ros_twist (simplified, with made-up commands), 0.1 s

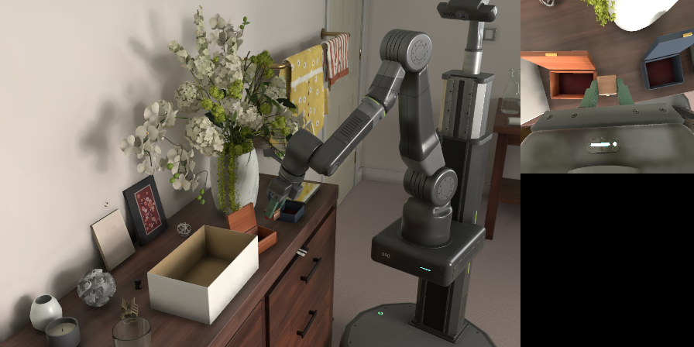R 473 -272 78, 6 -42 -90, -99 -14 0, 33. Camera 1530 596 731, -70 -61 -37, -65 76 -2

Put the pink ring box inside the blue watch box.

twist: {linear: {x: -0.224, y: -0.045, z: -0.013}, angular: {x: 0.02, y: -0.01, z: 0.19}}
gripper: {position: 0.029}
